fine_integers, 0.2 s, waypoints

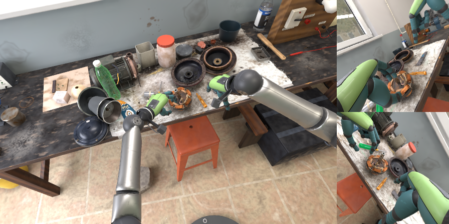R 584 -81 175, 7 -18 -98, 94 34 1, 70, tips 15 -12 123, 16 101 125, 6 44 74, -10 40 66, -22 39 59. L 646 95 111, 28 -51 -81, -65 52 -55, 37, tips 15 -21 124, 24 -73 126, 6 -73 125, -10 -40 66, -21 -39 59. Camera 160 197 779, 56 -10 -82, -25 -97 -5
58437,-8120,17547,17079,24328,-1629,6968,1509,-1226,12299,1576,10124,12518,599,4361,7422,-976,3990,6610,-2167,3916,5938,64559,9475,11124,-11774,26945,-9378,3709,1521,-2090,12425,2406,-7254,12577,574,-7344,12515,-1005,-4012,6620,-2114,-3947,5893

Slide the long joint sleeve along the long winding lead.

57038,-9275,18647,17090,24363,-1708,6980,1492,-1200,12307,1570,10478,12380,593,4335,7470,-976,4009,6622,-2138,3892,6001,62193,9926,13026,-11748,26986,-9431,3712,1512,-2111,12425,2411,-7259,12575,577,-7337,12519,-1017,-4004,6566,-2083,-3949,5908
